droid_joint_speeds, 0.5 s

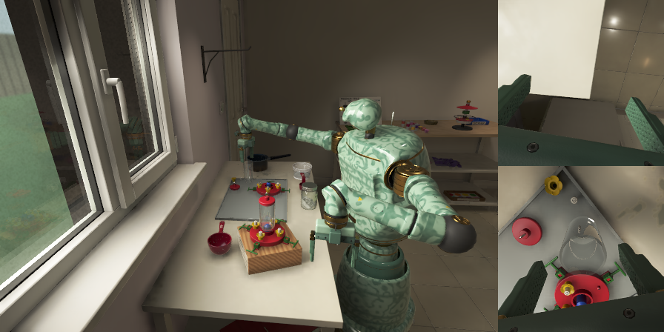R joints 102 63 -70 69 133 -135 -78, 553 -509 964, 0 1 -100, -72 -69 -1, 83. L joints 100 73 -76 117 132 -127 151, 460 380 934, 6 11 -99, -90 44 0, 110. Torso joints 214. Base. Camera 826 1015 1525, -17 -91 -37, -98 20 -4

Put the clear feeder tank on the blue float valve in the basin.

[-0.17, 0.06, 0.05, 0.10, -0.14, 0.19, -0.10, 0.25, 0.00, 0.00, 0.00, 0.00, 0.00, 0.00, 0.00, 0.00, 0.000, 0.000, 0.000, 0.000]
